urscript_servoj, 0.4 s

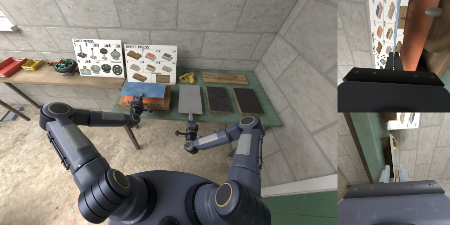R joints 27 88 27 111 -24 -97 38, 551 -100 32, 100 1 1, -1 0 100, 22. L joints 44 63 40 111 -16 -62 40, 631 240 120, 99 0 -11, -11 -1 -99, 3. Torso joints 514. Base. Camera 47 7 719, 60 5 -80, 8 -100 0
servoj([0.4640, 1.5439, 0.4681, 1.9407, -0.4115, -1.6860, 0.6576]) # right
rq_move(204) # right
servoj([0.7660, 1.1079, 0.6919, 1.9367, -0.2765, -1.0771, 0.6965]) # left
rq_move(248) # left
set_torso([0.514])
set_base([0.000, 0.000, 0.0000])

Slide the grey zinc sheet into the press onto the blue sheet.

servoj([0.4483, 1.5255, 0.5019, 1.8249, -0.3761, -1.5607, 0.6891]) # right
rq_move(255) # right
servoj([0.7771, 1.2165, 0.6413, 1.8779, -0.3828, -1.1106, 0.7198]) # left
rq_move(255) # left
